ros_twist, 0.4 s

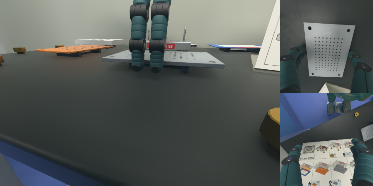R 330 -172 257, 0 0 -100, 0 100 0, 126, tips 0 -75 146, 12 74 147, -12 74 147. L 341 179 25, 0 0 -100, 91 41 0, 120, tips 0 69 147, 12 -69 148, -12 -69 148. Base. Head 40 25. Camera 156 59 51, 69 58 -42, 64 -77 0

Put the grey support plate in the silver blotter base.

right_twist: {linear: {x: 0.000, y: 0.000, z: 0.000}, angular: {x: 0.00, y: 0.00, z: 0.00}}
right_gripper: {position: 0.126}
right_thumb: {thumb_x: 0.000, thumb_y: 0.000, thumb_z: 0.000}
right_index: {index_x: 0.000, index_y: 0.000, index_z: 0.000}
right_middle: {middle_x: 0.000, middle_y: 0.000, middle_z: 0.000}
left_twist: {linear: {x: 0.001, y: 0.000, z: -0.005}, angular: {x: 0.00, y: 0.00, z: 0.00}}
left_gripper: {position: 0.122}
left_thumb: {thumb_x: 0.000, thumb_y: 0.001, thumb_z: -0.004}
left_index: {index_x: 0.000, index_y: 0.001, index_z: -0.004}
left_middle: {middle_x: 0.000, middle_y: 0.001, middle_z: -0.004}
cmd_vel: {linear: {x: 0.000, y: 0.000}, angular: {z: 0.000}}
head: {pan: 0.00, tilt: 0.00}
